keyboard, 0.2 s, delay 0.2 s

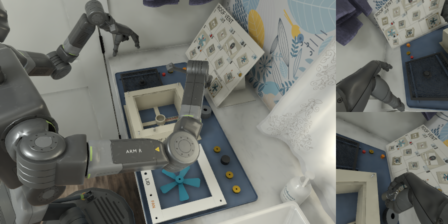R 128 740 794, 0 100 0, 32 0 95, 24, tips 16 26 124, 24 65 126, 6 65 125, -10 40 60, -21 40 54. L -175 675 1000, 0 100 0, -80 0 -61, 96, tips 15 12 123, 24 -105 124, 6 -106 125, -10 -40 66, -22 -39 60. Base. Camera 822, 1 74 68, 100 -2 0

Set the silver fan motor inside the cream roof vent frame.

R> a35 r9 s23 e1 x14 ring -1 1 0 little 0 1 -1
